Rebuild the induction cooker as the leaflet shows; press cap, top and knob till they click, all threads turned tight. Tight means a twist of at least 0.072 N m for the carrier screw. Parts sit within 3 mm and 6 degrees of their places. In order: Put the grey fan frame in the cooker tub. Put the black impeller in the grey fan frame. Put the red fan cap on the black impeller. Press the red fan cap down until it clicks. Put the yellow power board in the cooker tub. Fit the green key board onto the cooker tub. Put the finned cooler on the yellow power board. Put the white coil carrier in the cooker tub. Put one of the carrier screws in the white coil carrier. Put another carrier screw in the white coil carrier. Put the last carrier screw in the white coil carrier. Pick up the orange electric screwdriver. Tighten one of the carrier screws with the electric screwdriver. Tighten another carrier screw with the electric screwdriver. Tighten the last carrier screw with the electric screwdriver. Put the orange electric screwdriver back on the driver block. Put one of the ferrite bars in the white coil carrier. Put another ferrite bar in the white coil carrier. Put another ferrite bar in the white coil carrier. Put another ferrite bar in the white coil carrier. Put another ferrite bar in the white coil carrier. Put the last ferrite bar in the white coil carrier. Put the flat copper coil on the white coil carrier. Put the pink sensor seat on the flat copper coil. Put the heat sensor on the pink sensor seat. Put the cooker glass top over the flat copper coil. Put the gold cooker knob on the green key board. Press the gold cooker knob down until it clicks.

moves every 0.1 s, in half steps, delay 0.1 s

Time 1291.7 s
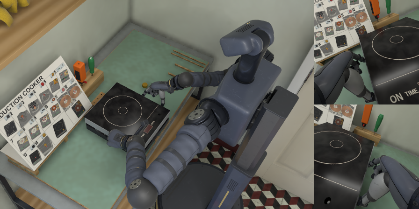C552 R523834518474594476417491555065t511491622i515599625m506543574r490540566l478539560e622821552 L487832457507595531587509452066t510509622i515399625m506456574r490460566l479461559e511751360

Ri512494502
hold
R494492479i512493502 L518494520
R495498477i512492502 L518498520
R495502477496490504500 L518502520
R494504479 L518506520
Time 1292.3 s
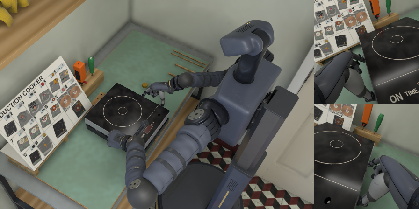C552 R523834518474594477417491555065t511491622i515599625m506543574r490540566l478539560e623821552 L487833457507595531587509452066t510509622i515399625m506456574r490460566l479461559e511751360

R494506479 L520508520
R497508477 L520508520i512503501
R497508477 L518508522
R497510477497492506500 L518510522
